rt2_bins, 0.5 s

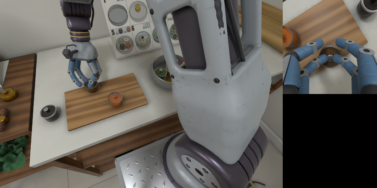R 690 234 76, -38 22 -90, 50 86 0, 23, tips 18 -20 146, 18 19 147, -18 13 145, -18 -12 145. Camera 304 163 472, 53 -21 -82, -37 -93 0

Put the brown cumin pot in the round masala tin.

0 128 119 150 128 128 128 210 128 128 128 128 128 128 128 126 127 128 129 127
